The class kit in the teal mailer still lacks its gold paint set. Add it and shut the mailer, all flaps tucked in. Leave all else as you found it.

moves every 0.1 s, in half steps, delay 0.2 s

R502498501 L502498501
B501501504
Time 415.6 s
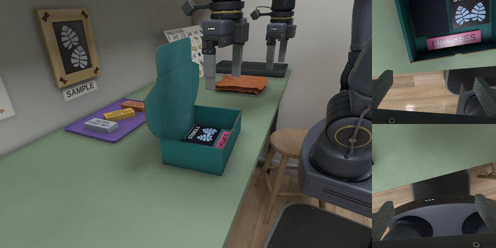C526 R575548449500600500559500581110e649482471 L522541380500600500559500581110e594486349

B503504515
B505507530
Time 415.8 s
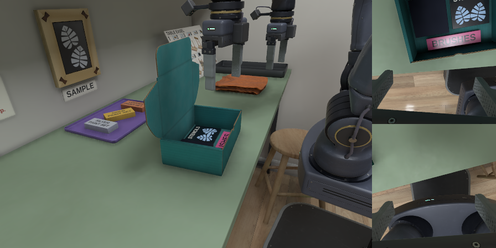C526 R574548449500600500559500581110e649482471 L522541380500600500559500581110e594486349

R501500498 B507511544
B509514556
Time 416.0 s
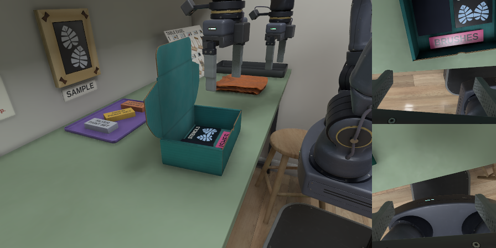C526 R571548446500600500556500583110e645482471 L522541375500600500556500583110e594486347

B510517565
B511518571
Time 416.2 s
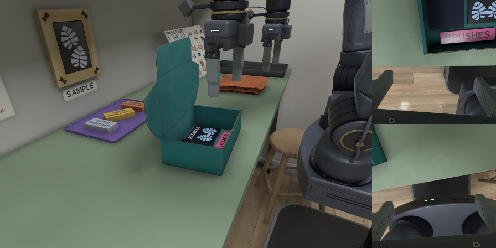C526 R567548441500600500551500586110e641482470 L522541367500600500551500586110e595486344

B512520575
B512520576
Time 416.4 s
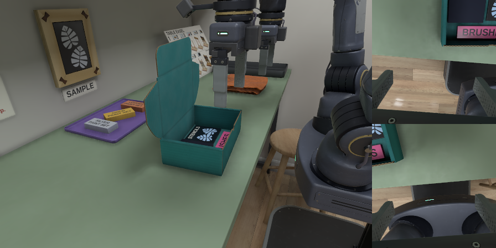C526 R560548432500600500542500591110e632482469 L522541354500600500542500591110e598486339

B511518570
B510516565
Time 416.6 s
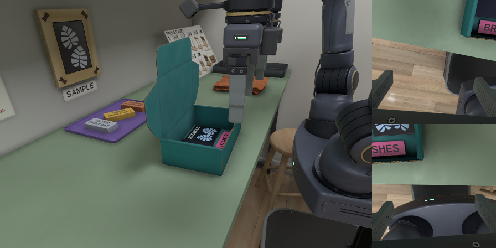C526 R552548418500600500529500596110e616482463 L525541336500600500529500596110e603486330

B509513553
B507511542
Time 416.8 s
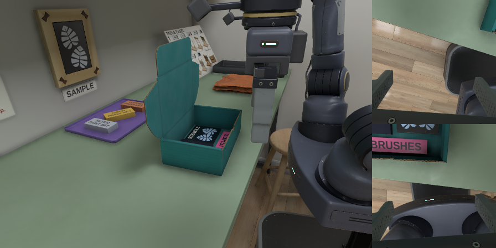C526 R548548407500600500520500598110e607482459 L529541323500600500520500598110e608486325

B505507527
B502503513
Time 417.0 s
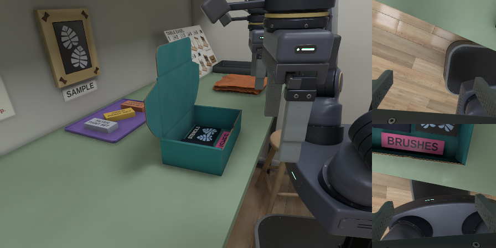C526 R546548402500600500514500599110e603482457 L532541317500600500514500599110e609486323

L503498503
hold
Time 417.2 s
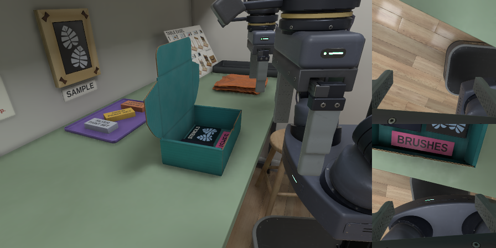C526 R545548398500600500511500599110e599482455 L534541312500600500511500599110e611486321

hold
hold
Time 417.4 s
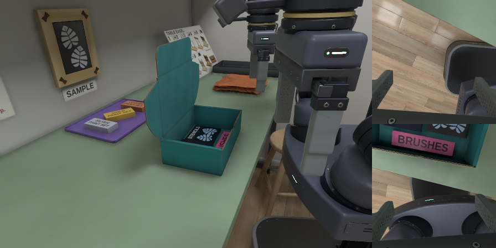C526 R545548398500600500511500599110e599482455 L534541313500600500511500599110e612486321

R495506534499496504460
R488512568498492506460
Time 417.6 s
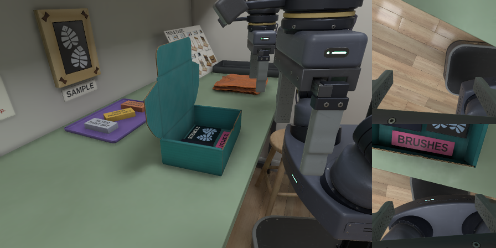C526 R545548398500600500511500599110e599482455 L534541313500600500511500599110e612486321

R484518594498492508460
R482520599499490510500
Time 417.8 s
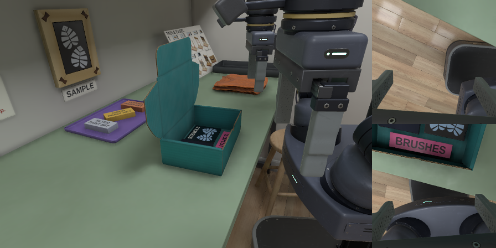C526 R544549405498600499508501600110e601482459 L534541313500600500511500599110e612486321

R481520603499488510470
R481520603499488510500
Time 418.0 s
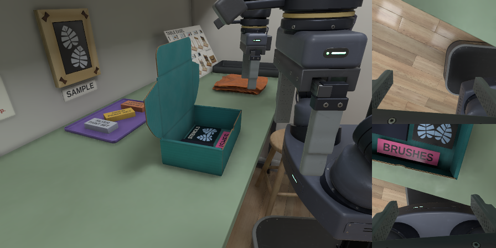C526 R542551412496600499506502600091e603483462 L534541313500600500511500599110e612486321

R480520605499490510500
R480520605499490510500
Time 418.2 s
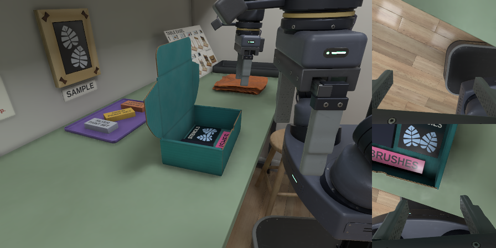C526 R539554426491600497500503600069e609484471 L534541313500600500511500599110e612486321

R479520603499490508500
R478522604499488508500
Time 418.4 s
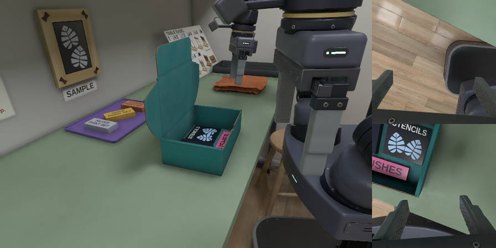C526 R538556434489599496497503600069e611484473 L534541313500600500511500599110e612486321

R479520603499488510500
R479520603499488510500
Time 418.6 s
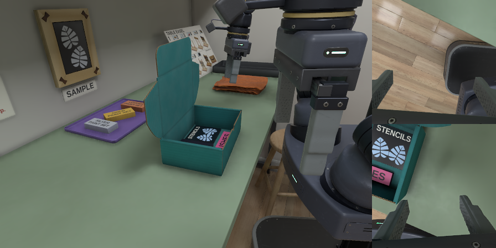C526 R535558448485599495492504600069e615486477 L534541313500600500511500599110e612486321

R476520599499488510500
R464522596498488512500
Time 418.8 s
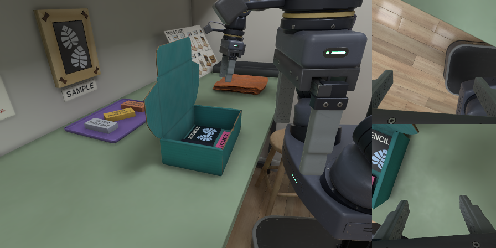C526 R532561459482598493487504599069e618486479 L534541313500600500511500599110e612486321

R444526581498488512500
R423526557500486513500
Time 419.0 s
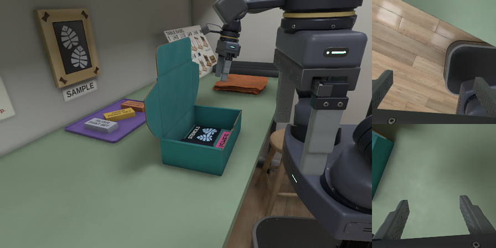C526 R529563469478597491483505598069e617486478 L534541313500600500511500599110e612486321

R407526526500486513500
R396524502498486512500
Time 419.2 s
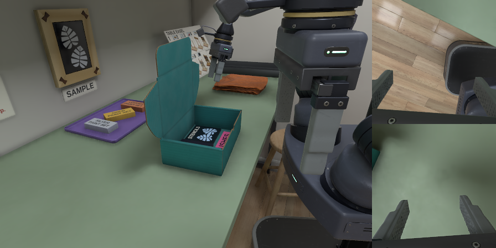C526 R523565474476597490479505598069e614486477 L534541313500600500511500599110e612486321

R396520483498488512500e401510468
R394520476498488512500
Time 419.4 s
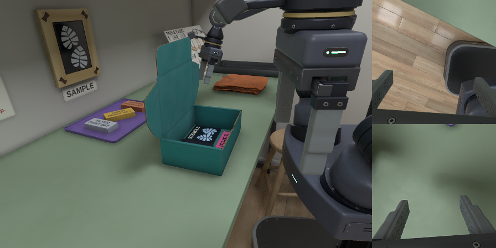C526 R510569476472595488473504596069e599485473 L534541313500600500511500599110e612486321

R395518472498488512500
R395520474499490510500
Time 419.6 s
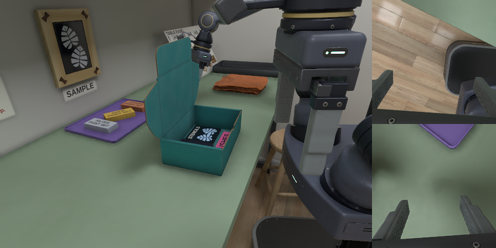C526 R502571475469594486470504595069e594486471 L534541313500600500511500599110e612486321

R395520474497490510500
R397518473496488511500
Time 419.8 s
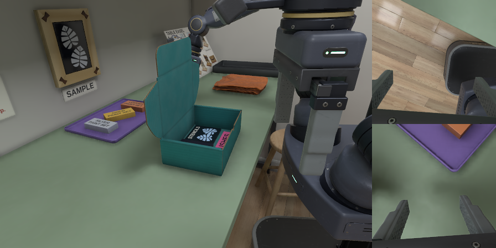C526 R487574471466593484465503594069e579490468 L534541313500600500511500599110e612486321

R395518472498488512500 L504498501
R395518472498488512500
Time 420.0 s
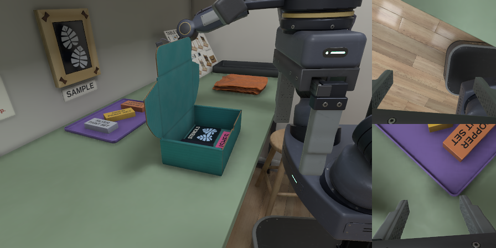C526 R476576469464591482461503592069e570495467 L534541313500600500511500599110e612486321

R395518472497488510500
R399518473497490510500
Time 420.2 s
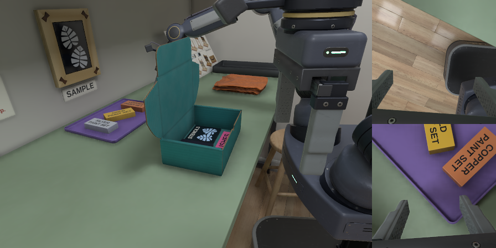C526 R465578466461590480457501590069e562501466 L534541313500600500511500599110e612486321

R411516477497492510500
R430510481497492510500
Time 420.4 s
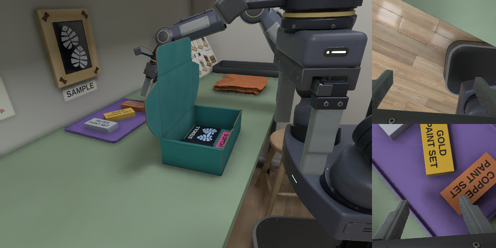C526 R454580464459589477453501588069e553508466 L534541313500600500511500599110e612486321

R460504487
R487500496
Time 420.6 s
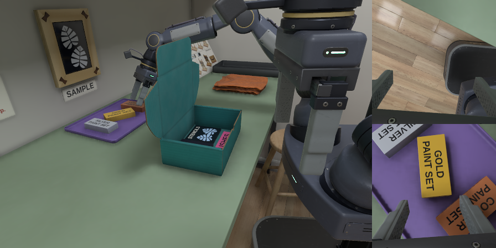C526 R446582462458587475450501587069e547515465 L534541313500600500511500599110e612486321

hold
hold
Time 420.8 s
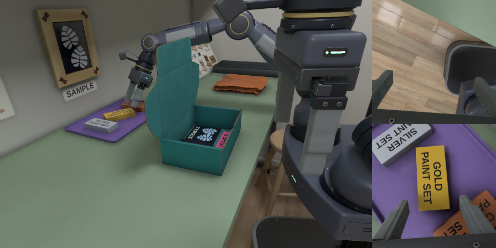C526 R444582461457587475450500586069e546516465 L534541313500600500511500599110e612486321

hold
hold
R503496499
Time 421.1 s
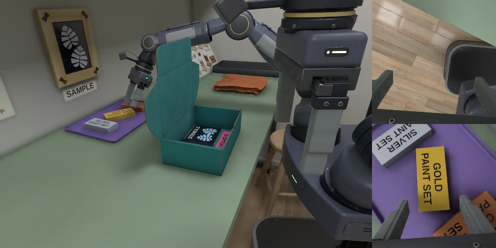C526 R444582461457587475450500587069e546517465 L534541313500600500511500599110e612486321

hold
hold
hold
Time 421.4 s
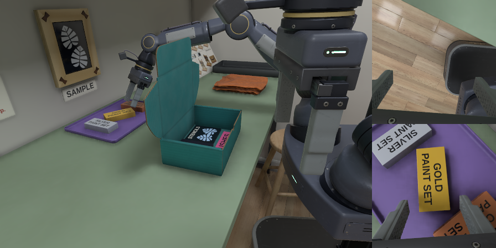C526 R444582461457586475450500587069e546517465 L534541313500600500511500599110e612486321

R488510492
R474524483502502501500
R471532480
